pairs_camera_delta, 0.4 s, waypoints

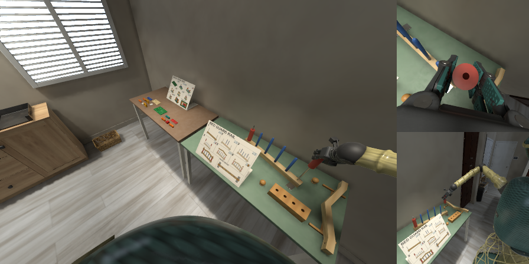R 664 135 720, 32 23 92, 86 34 -38, 32. Base. Camera 883, 0 -73 -68

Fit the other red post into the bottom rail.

position x=+0 y=+73 z=+68 grip=-32 | base forward=+0 left=+0 turn_left=+0.0
